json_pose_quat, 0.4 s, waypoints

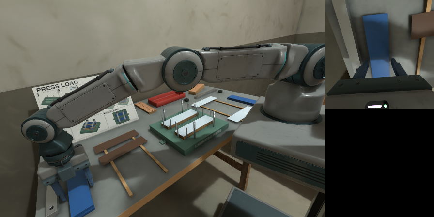R 491 576 22, -1 0 -100, -24 -97 0, 66. Base. Camera 61 612 404, 63 -65 -42, -75 -66 -10
{"arm": {"position": [0.491, 0.576, 0.022], "rotation": [0.002, 0.993, -0.121, -0.003], "gripper": 0.066}, "base": [0.000, 0.000, 0.000]}

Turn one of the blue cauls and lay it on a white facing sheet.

{"arm": {"rotation": [0.002, 0.993, -0.119, -0.002], "gripper": 0.043}, "base": [0.001, 0.000, 0.001]}
